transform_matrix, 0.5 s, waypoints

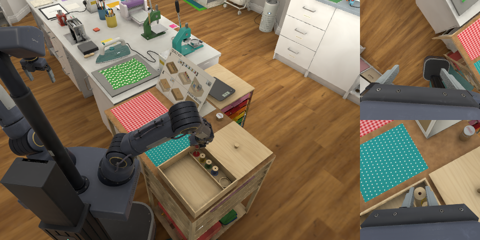R 319 -483 97, 40 14 -90, 35 -94 1, 28. L 460 353 330, 0 0 -100, 0 -100 0, 110. Base. Camera -479 -494 1156, 66 9 -74, 12 -99 0
right matrix: 0.846 0.352 0.402 0.319 0.321 -0.936 0.143 -0.483 0.426 0.008 -0.904 0.097; gripper: 0.028
left matrix: 1.000 0.000 -0.002 0.460 0.000 -1.000 -0.002 0.353 -0.002 0.002 -1.000 0.330; gripper: 0.110
base: 0.000 0.000 0.000

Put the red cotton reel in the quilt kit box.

right matrix: 0.853 0.340 0.396 0.313 0.308 -0.941 0.143 -0.482 0.421 0.000 -0.907 0.069; gripper: 0.000
left matrix: 1.000 0.000 -0.002 0.461 0.000 -1.000 -0.001 0.353 -0.002 0.001 -1.000 0.330
base: 0.000 0.000 -0.001
